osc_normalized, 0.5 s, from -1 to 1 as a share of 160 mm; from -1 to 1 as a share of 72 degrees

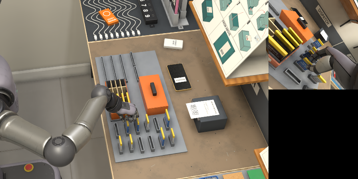R 520 -104 82, 0 0 -100, 100 0 0, 12, tips 12 27 105, 20 52 106, 5 52 105, -8 34 55. Base. Camera 309 -1100 1433, 15 64 -76, 98 -20 3

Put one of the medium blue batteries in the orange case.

[0.000, 0.000, 0.000, 0.000, 0.000, 0.000, 0.98, -0.001, 0.038, 0.000, 0.002, -0.038, 0.000, 0.000, -0.031, 0.000, 0.000, 0.000, 0.000, 0.000, 0.000, 0.000]
